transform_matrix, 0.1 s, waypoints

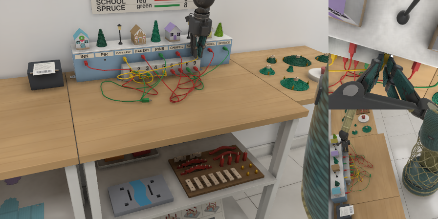R 661 -665 891, 8 -8 -99, -66 -75 1, 11. Camera 226 452 1299, 40 -76 -51, -88 -48 2
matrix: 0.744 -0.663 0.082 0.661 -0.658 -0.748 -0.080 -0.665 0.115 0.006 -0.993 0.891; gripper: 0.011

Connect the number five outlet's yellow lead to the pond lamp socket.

matrix: 0.743 -0.663 0.094 0.663 -0.656 -0.749 -0.092 -0.666 0.131 0.007 -0.991 0.893; gripper: 0.000
